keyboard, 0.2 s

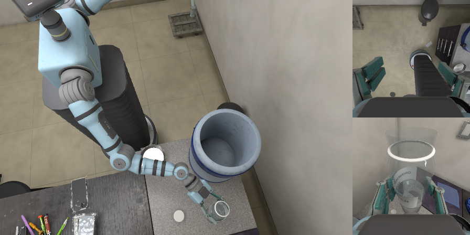R 171 927 -35, 67 30 -68, -67 -14 -73, 66. L 59 727 883, -1 100 0, 22 0 -98, 120. Camera 2002, 0 92 38, 100 0 0

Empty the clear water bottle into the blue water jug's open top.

R> d6 r44 w13 k4 q3 j2 x6
